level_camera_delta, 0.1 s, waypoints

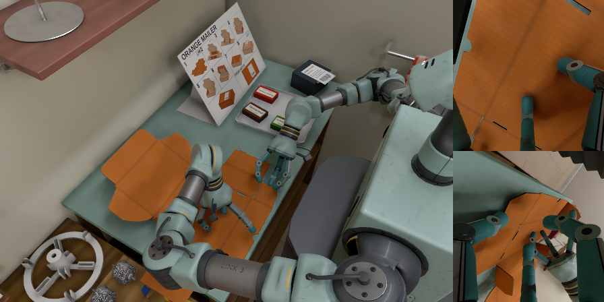R 128 886 621, -39 63 -68, -31 -78 -55, 49, tips 0 -38 148, 26 15 147, -26 15 147. L -16 913 501, 17 96 -20, -87 5 -49, 107, tips 0 49 146, 88 -51 135, -28 -18 142. Base. Camera 933, 0 76 64, 100 1 0

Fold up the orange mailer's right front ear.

R491476485498499501485t500512498i500500500m500500500 L502513497500501497507t500498501i500500500m487495504 B500500500
